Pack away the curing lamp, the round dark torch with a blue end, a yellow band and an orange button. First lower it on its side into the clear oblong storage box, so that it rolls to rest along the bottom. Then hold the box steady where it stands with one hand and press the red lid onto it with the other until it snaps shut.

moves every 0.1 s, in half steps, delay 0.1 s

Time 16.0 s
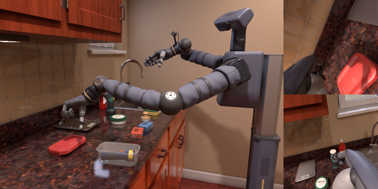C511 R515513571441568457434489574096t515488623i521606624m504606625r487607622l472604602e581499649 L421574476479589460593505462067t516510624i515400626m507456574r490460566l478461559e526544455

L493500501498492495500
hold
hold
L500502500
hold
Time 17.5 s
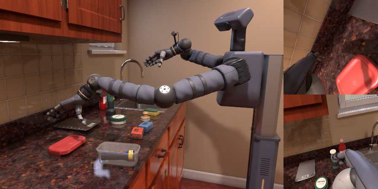C511 R515513571441568457434489574096t515488623i521606624m504606625r487607622l472604602e581499649 L419574477486590458595500468096t516536607i521371608m504370608r487371606l469377586e522540463

Rt548539497i502520490m500516497r499508497l499502499 Ll500498497
Rt558569479i504529482m500529491r498521491l496506496
Rt536587459i505530476m500537482r497525486l492512490
Rt497577456m501529481r496526482l491514488
Rt481548472l492513487
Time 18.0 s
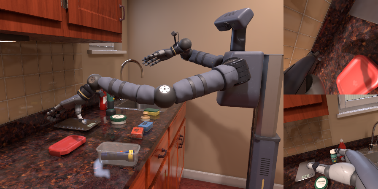C511 R515513571441568457434489574066t579554604i525634607m504637616r485627613l468610599e581499649 L419574477486590458595500468096t515536606i521370607m504369608r488369604l470377586e522540463

Rt482521488m500506493r498509491
Rt490508496r499504495
Rt494504498l499502497
R500502500
R500506500
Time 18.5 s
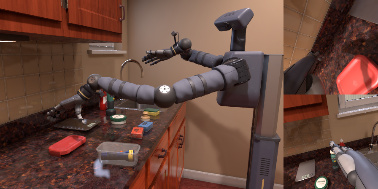C511 R515513571441568457434489574028t557603575i527640601m504653602r482644598l460622587e581499649 L419574477486590458595500468096t515536606i521370607m504369608r488369604l470377586e522540463

R502512501e500512500 Le499508497
R502516501e500520500 L500498500
R500518500t501500500e500520500 Le498514499
R500522500e500522500 Le498514499
R500528500t499500500i500503496e500528500 Le498518499
